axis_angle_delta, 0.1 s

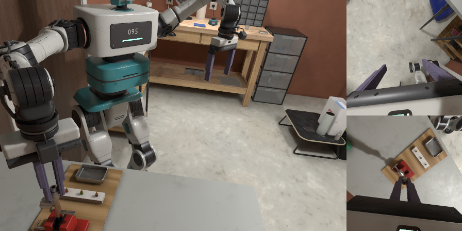R 564 -506 171, 0 0 -100, 11 99 0, 17. L 410 272 228, 0 0 -100, 0 -100 0, 128. Camera 990 -607 629, -58 62 -52, 68 72 10

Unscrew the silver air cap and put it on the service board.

right position: 0.0 0.0 0.0; rotation: 0.00 0.00 1.00 25.5; gripper: 0.0
left position: 0.0 0.0 0.0
